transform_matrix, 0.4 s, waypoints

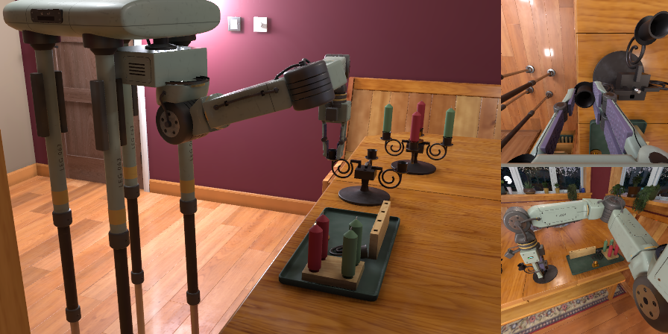R 473 370 906, 0 0 -100, 98 21 0, 28. Base. Camera 1090 -987 1324, -53 79 -30, 83 56 0
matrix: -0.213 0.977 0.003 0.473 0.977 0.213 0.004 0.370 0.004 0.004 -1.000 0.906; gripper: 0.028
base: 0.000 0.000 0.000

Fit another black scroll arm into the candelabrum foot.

matrix: -0.212 0.977 0.001 0.473 0.977 0.212 0.004 0.370 0.004 0.002 -1.000 0.895; gripper: 0.014
